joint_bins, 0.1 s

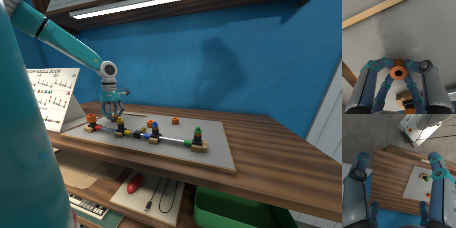R joints 123 34 -79 78 123 -98 -18, 418 -21 360, 0 0 -100, 0 100 0, 126, tips 0 -73 123, 72 0 123, 0 72 123, -72 0 123. L joints 24 110 -57 96 -71 56 -42, 293 643 41, -1 1 -100, 82 -58 -1, 28, tips 0 20 124, 21 0 124, 0 -21 124, -20 0 124. Torso joints 420. Base. Head 47 19. Camera 140 68 234, 64 69 -33, 73 -68 0

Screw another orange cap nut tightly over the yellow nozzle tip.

128 128 128 128 128 128 128 255 128 128 128 128 128 128 128 128 128 128 128 128 128 128 128 128 128 128 128 20 128 122 124 119 128 122 128 137 121 137 128 122 128 128 128 128 128 128
